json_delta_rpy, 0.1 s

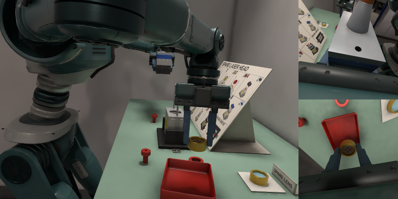R 393 -264 116, -1 -14 -99, 99 -17 1, 39. L 336 196 228, 0 -94 -34, -100 -1 0, 56. Base. Camera 276 -717 304, 1 97 -22, 100 0 5

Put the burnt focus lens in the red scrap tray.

{"right": {"position": {"x": -1.0, "y": 0.5, "z": -5.0}, "grip": 0.25}, "left": {"grip": 0.36}}
